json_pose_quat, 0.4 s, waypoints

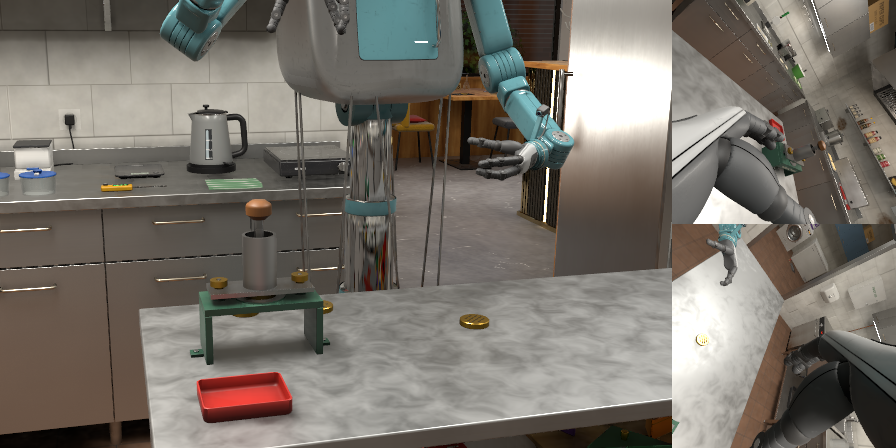R 385 -344 549, 30 -15 -94, 45 89 0, 96, tips 15 -12 123, 21 106 124, 4 106 125. L 326 69 297, -37 -92 13, -87 39 31, 96, tips 15 12 123, 21 -106 124, 4 -106 125. Base. Camera 1711 -958 556, -87 44 -23, 45 89 1
{"right": {"position": [0.385, -0.344, 0.549], "rotation": [0.165, 0.228, 0.959, -0.040], "gripper": 0.096, "thumb": [0.015, -0.012, 0.123], "index": [0.021, 0.106, 0.124], "middle": [0.004, 0.106, 0.125]}, "left": {"position": [0.326, 0.069, 0.297], "rotation": [0.681, 0.451, -0.482, 0.316], "gripper": 0.096, "thumb": [0.015, 0.012, 0.123], "index": [0.021, -0.106, 0.124], "middle": [0.004, -0.106, 0.125]}, "base": [0.000, 0.000, 0.000]}

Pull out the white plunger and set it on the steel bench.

{"right": {"position": [0.385, -0.343, 0.550], "rotation": [0.165, 0.229, 0.959, -0.039]}, "base": [-0.021, -0.031, -0.060]}
